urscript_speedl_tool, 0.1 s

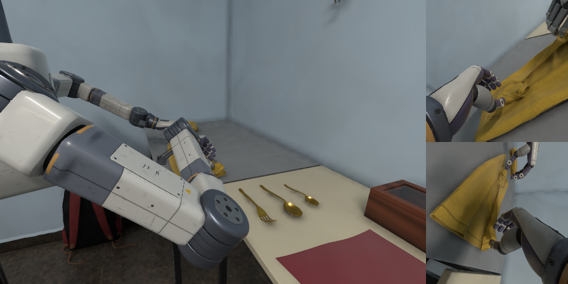R -14 316 738, 63 74 22, -29 -4 96, 28, tips 15 25 124, 21 68 125, 4 69 125, -13 69 121, -27 71 109. L -153 310 978, 48 87 6, -86 48 -14, 29, tips 15 -25 124, 21 -68 126, 4 -69 125, -13 -69 121, -27 -70 109. Camera 1142, 0 31 95, 100 0 0

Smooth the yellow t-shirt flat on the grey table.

speedl(in_tool([-0.005, 0.002, -0.033, 0.07, 0.59, 0.00]), a=5) # right
rq_move(179) # right
set_thumb([0.000, 0.000, 0.000]) # right
set_index([0.000, 0.000, 0.000]) # right
set_middle([0.000, 0.000, 0.000]) # right
set_ring([0.000, 0.000, 0.000]) # right
set_little([0.000, 0.000, 0.000]) # right
speedl(in_tool([0.000, 0.000, -0.033, -0.27, -0.05, -0.20]), a=5) # left
rq_move(179) # left
set_thumb([0.000, 0.000, 0.000]) # left
set_index([0.000, 0.000, 0.000]) # left
set_middle([0.000, 0.000, 0.000]) # left
set_ring([0.000, 0.000, 0.000]) # left
set_little([0.000, 0.000, 0.000]) # left
